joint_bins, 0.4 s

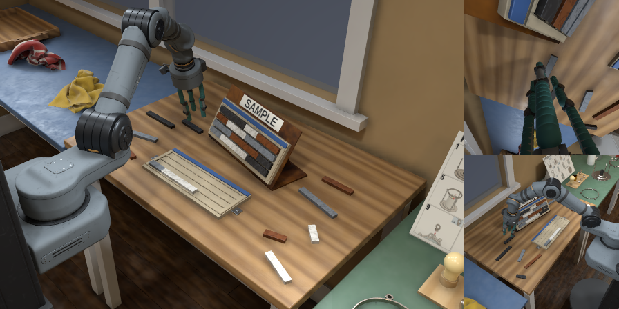R joints -6 -21 46 79 -16 47 48, 683 235 62, 24 7 -97, -49 -85 -18, 42. Torso joints 742. Base. Camera -255 -852 875, 59 57 -57, 70 -71 1

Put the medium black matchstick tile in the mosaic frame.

100 165 179 22 99 245 81 108 128 128 128 128
